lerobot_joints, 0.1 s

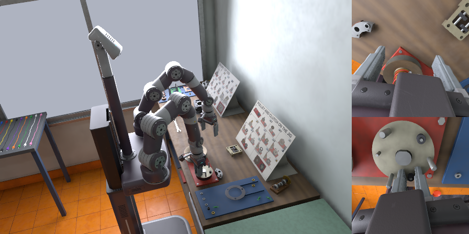R joints -30 14 49 108 0 10 16, 298 -54 53, -1 -1 -100, 23 -97 0, 19. L joints 0 30 11 107 0 31 30, 445 188 140, 1 0 -100, 50 -87 1, 94. Torso joints 699. Base. Camera 43 -1240 1188, 12 84 -53, 97 -21 -11
{"right_j1.pos": -29.6, "right_j2.pos": 13.9, "right_j3.pos": 48.8, "right_j4.pos": 107.9, "right_j5.pos": -0.3, "right_j6.pos": 9.9, "right_j7.pos": 16.5, "right_grip.pos": 21, "left_j1.pos": -0.1, "left_j2.pos": 29.9, "left_j3.pos": 11.0, "left_j4.pos": 107.4, "left_j5.pos": 0.2, "left_j6.pos": 31.1, "left_j7.pos": 29.7, "left_grip.pos": 100, "t1.pos": 698.7, "forward.pos": 0.0, "left.pos": 0.0, "turn_left.pos": 0.0}

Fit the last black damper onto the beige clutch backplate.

{"right_j1.pos": -29.6, "right_j2.pos": 13.2, "right_j3.pos": 48.5, "right_j4.pos": 108.4, "right_j5.pos": -0.4, "right_j6.pos": 10.4, "right_j7.pos": 16.5, "right_grip.pos": 28, "left_j1.pos": -0.1, "left_j2.pos": 29.9, "left_j3.pos": 11.0, "left_j4.pos": 107.4, "left_j5.pos": 0.2, "left_j6.pos": 31.0, "left_j7.pos": 29.7, "left_grip.pos": 100, "t1.pos": 698.8, "forward.pos": 0.0, "left.pos": -0.2, "turn_left.pos": 0.0}
